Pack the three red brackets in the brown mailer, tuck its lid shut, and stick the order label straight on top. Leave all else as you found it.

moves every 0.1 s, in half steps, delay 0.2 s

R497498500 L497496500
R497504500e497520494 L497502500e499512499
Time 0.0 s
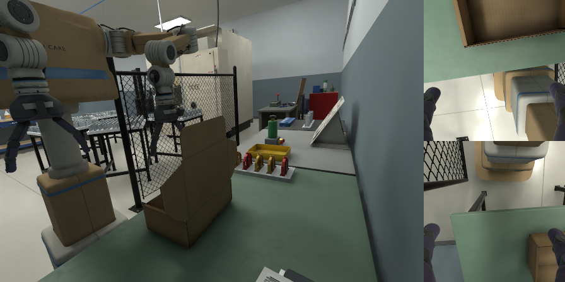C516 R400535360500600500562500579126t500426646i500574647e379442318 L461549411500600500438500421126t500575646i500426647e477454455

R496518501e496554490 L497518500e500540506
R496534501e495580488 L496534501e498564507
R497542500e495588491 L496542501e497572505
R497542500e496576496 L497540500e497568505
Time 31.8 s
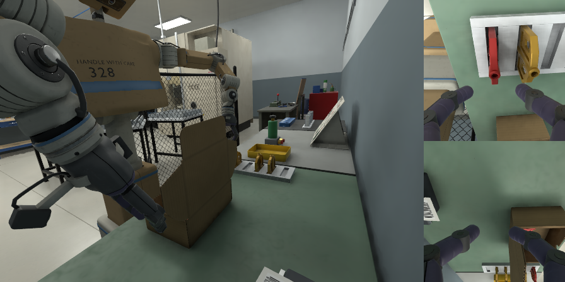C516 R473549313525591534420500560035t500474646i500525647e409465320 L512569472485594469585497448047t500532646i500468647e508467534

L500536500t500498500i500504499
L497532500t500485496i500520494
L496520501t500496500i500502500
L497508500t500491497i500514496
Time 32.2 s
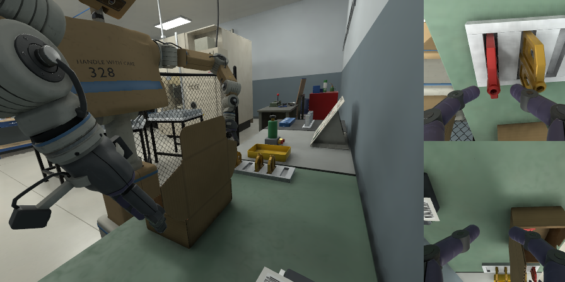C516 R473549313525591534420500560035t500474646i500525647e409465320 L512577472484594470585497447028t500523645i500479645e510470530

Lt500506502i500491503
hold
hold
hold
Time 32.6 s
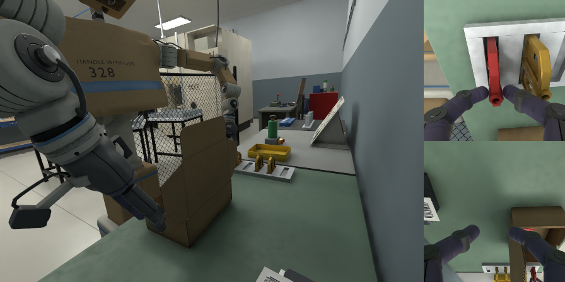C516 R473549313525591534420500560035t500474646i500525647e409465320 L512578472485594470585497447024t500521645i500481646e511471530

hold
Lt500496500i500505500
Li500505500
Lt500496500
L497498500t500496500i500505500
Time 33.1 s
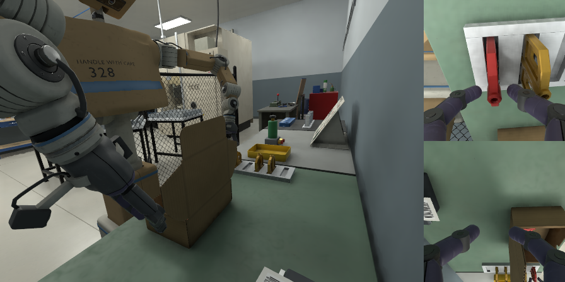C516 R473549313525591534420500560035t500474646i500525647e409465320 L512578472485594470585497447026t500522646i500479647e511471530

Lt500496500i500505500
Lt500496500i500505500
Lt500496500i500505500
Lt500501500i500501500
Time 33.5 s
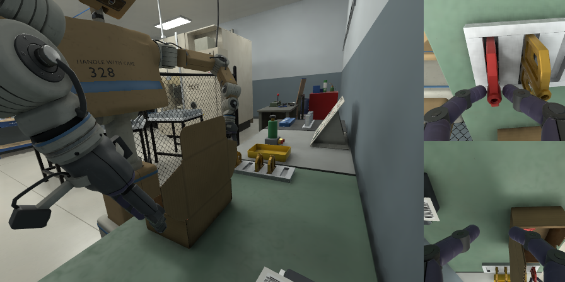C516 R473549313525591534420500560035t500474646i500525647e409465320 L512578472485594470585497447015t500517646i500484647e511471530

Lt500490496i500517493
Lt500480490i500530483
Lt500472485i500538475
Lt500477487i500532480
Lt500482492i500525487
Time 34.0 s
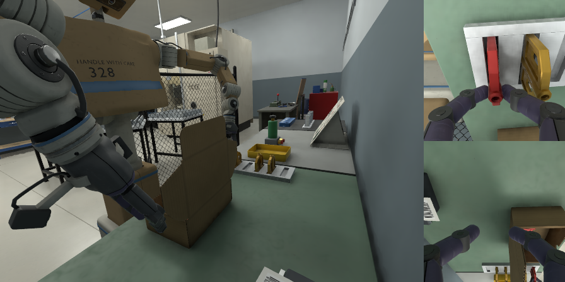C516 R473549313525591534420500560035t500474646i500525647e409465320 L512578472485594470585497447007t500513645i500490645e511471530

Lt500488495i500518492
hold
Lt500486494i500520490
Lt500483492i500525487
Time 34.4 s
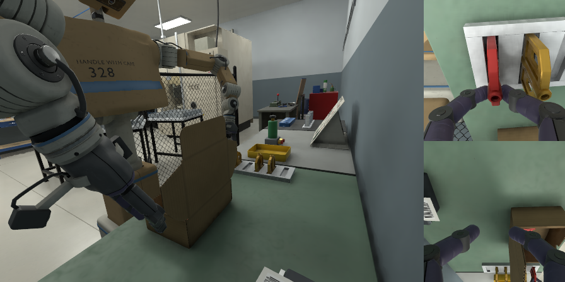C516 R473549313525591534420500560035t500474646i500525647e409465320 L512578472485594470585497447007t500513645i500489645e511471530

L499494501t500478489i500531482
L499486501t500476486i500534478
L497472500t500477487i500533480
L493456498t500479489i500529483
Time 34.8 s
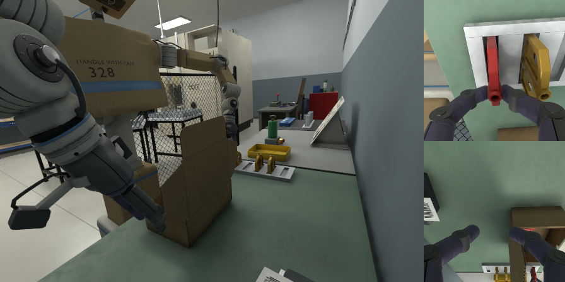C516 R473549313525591534420500560035t500474646i500525647e409465320 L512577472485594470585497447004t500512645i500490645e510471530

L489438491t500479489i500530482
L484422482t500476487i500534478
L475420469t500474484i500537474
L464426451499502501500t500473483i500538473
